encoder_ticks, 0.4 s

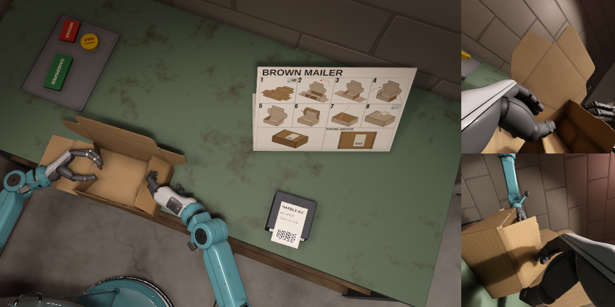R joints 38 38 -45 98 93 -32 -82, 530 -75 933, 58 39 -71, -6 89 45, 58, tips 15 10 124, 21 80 125, 5 85 125. L joints 11 12 1 78 110 -54 -21, 496 140 893, 7 -99 -9, -98 -5 -18, 28, tips 24 -28 124, 21 -70 125, 6 -72 125. Torso joints 327. Base. Camera 324 -338 2173, 27 10 -96, 36 -93 0
2482,2480,1536,3164,3104,1679,1120,58,15,10,124,21,80,125,5,85,125,2173,2189,2064,2939,3294,1431,1812,28,24,-28,124,21,-70,125,6,-72,125,327,0,0,2048

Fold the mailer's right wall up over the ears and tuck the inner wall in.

2533,2393,1452,3081,2935,1681,1205,53,15,13,124,21,79,125,4,82,125,2176,2184,2066,2910,3299,1421,1799,31,15,-25,124,21,-69,125,4,-70,125,327,0,0,2048
